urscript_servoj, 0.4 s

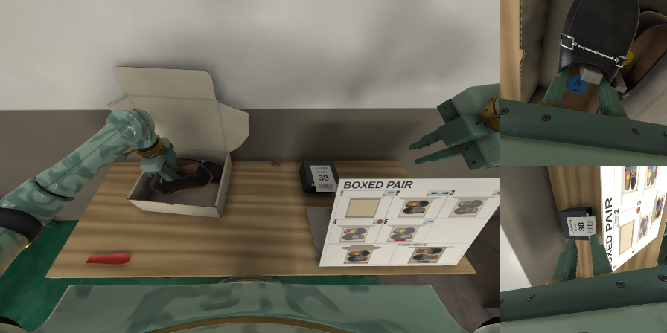R joints 147 84 -119 140 129 -112 -5, 355 -340 1128, 33 -4 -94, -94 -11 -33, 20. L joints 46 46 -43 106 107 -123 -2, 450 257 908, -1 -11 -99, 100 3 -1, 39. Torso joints 348. Base. Head 0 53. Camera 136 0 1376, 60 0 -80, 0 -100 0
servoj([2.5689, 1.4739, -2.0719, 2.4455, 2.2453, -1.9479, -0.0918]) # right
rq_move(209) # right
servoj([0.7959, 0.7986, -0.7435, 1.8501, 1.8740, -2.1544, -0.0408]) # left
rq_move(164) # left
set_torso([0.348])
set_base([0.000, 0.000, 0.0000])
set_head([0.0000, 0.9314])

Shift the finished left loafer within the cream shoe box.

servoj([2.5688, 1.4754, -2.0720, 2.4456, 2.2450, -1.9482, -0.0926]) # right
servoj([0.7891, 0.7900, -0.7634, 1.8586, 1.8343, -2.1614, -0.0290]) # left
rq_move(115) # left
